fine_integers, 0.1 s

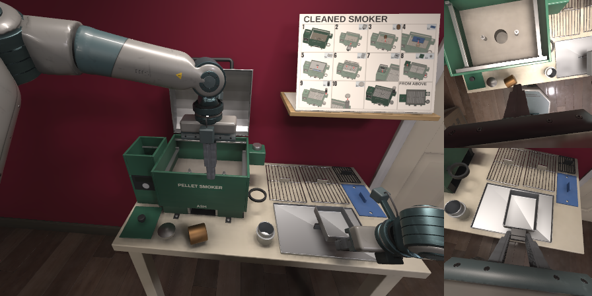R 551 -226 86, 45 10 -89, 22 -98 -1, 40. L 559 167 251, 0 0 -100, 17 -99 0, 0. Base. Head 15 32. Camera 142 23 611, 82 22 -53, 26 -97 0
55089,-22584,8626,-29791,-3240,-7320,3951,55936,16669,25074,31271,2684,22,0,0,0,0,2629,5578

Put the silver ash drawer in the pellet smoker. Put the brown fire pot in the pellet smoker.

55104,-22640,8659,-29779,-3240,-7368,2946,54841,17945,22372,30538,628,996,4000,21,-10,1,2635,5585
